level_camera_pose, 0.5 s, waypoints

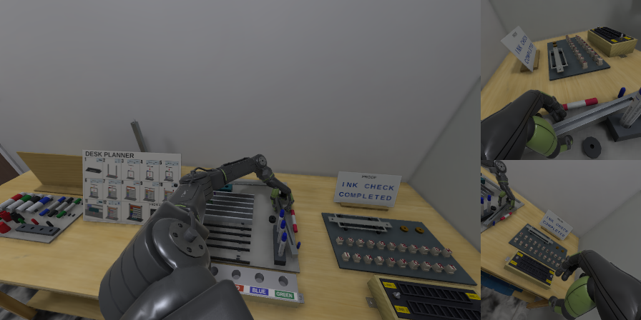R 500 249 15, 0 100 0, 22 0 98, 36, tips 15 21 124, 24 72 125, 6 73 125, -10 40 66, -22 39 60. L 175 579 508, 0 90 -43, -100 -2 -5, 32, tips 15 -23 125, 23 -71 125, 6 -70 125, -10 -40 67, -22 -39 60. Base. Head 58 33. Camera 617, 0 54 84, 100 0 0
R625562254500600500522500598036t500500500i500500500m500500500r500500500l500500500 L544645377500590457400498495032t500500500i500500500m500500500r500500500l500500500 B500500500 E500500

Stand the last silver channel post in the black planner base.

R625562254501600501522499597036 L544647377500590457400498495026t500494500i500504500m500504500r500500499l500500499
